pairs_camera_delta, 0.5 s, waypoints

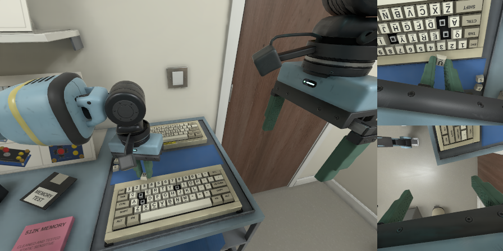R 175 31 252, 0 83 56, -22 -55 80, 110. L -120 128 407, 0 83 56, -100 -5 7, 17. Camera 401, 0 -82 -57

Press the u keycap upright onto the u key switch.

R: position x=+0 y=+0 z=+0 | L: position x=+86 y=+15 z=-15 rotation rx=+0.1 ry=-14.5 rz=-10.0 grip=-7
